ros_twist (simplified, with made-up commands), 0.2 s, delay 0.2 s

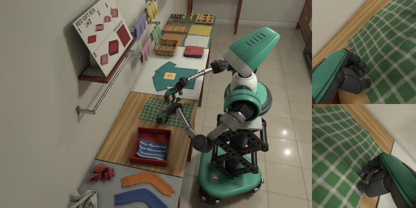R 526 -140 15, -1 -1 -100, 99 14 -1, 11, tips 15 33 124, 21 60 125, 4 59 125, -12 57 122, -27 63 109. L 530 74 16, 0 0 -100, -99 14 0, 14, tips 14 -31 125, 21 -61 125, 4 -59 125, -12 -61 121, -28 -61 109. Base. Camera 209 1222 1303, 22 -70 -68, -97 -26 -6

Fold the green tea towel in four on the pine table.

right_twist: {linear: {x: 0.000, y: 0.000, z: 0.000}, angular: {x: 0.00, y: 0.00, z: 0.00}}
right_gripper: {position: 0.000}
right_thumb: {thumb_x: -0.003, thumb_y: 0.019, thumb_z: 0.000}
right_index: {index_x: 0.000, index_y: -0.014, index_z: 0.001}
right_middle: {middle_x: 0.000, middle_y: -0.014, middle_z: 0.001}
right_ring: {ring_x: 0.000, ring_y: -0.018, ring_z: -0.004}
right_little: {little_x: 0.000, little_y: -0.012, little_z: 0.000}
left_twist: {linear: {x: 0.000, y: 0.000, z: 0.000}, angular: {x: 0.00, y: 0.00, z: 0.00}}
left_gripper: {position: 0.000}
left_thumb: {thumb_x: -0.004, thumb_y: -0.018, thumb_z: -0.004}
left_index: {index_x: 0.000, index_y: 0.016, index_z: 0.001}
left_middle: {middle_x: 0.000, middle_y: 0.015, middle_z: 0.001}
left_ring: {ring_x: 0.000, ring_y: 0.017, ring_z: 0.000}
left_little: {little_x: 0.000, little_y: 0.016, little_z: 0.000}
cmd_vel: {linear: {x: 0.000, y: 0.000}, angular: {z: 0.00}}
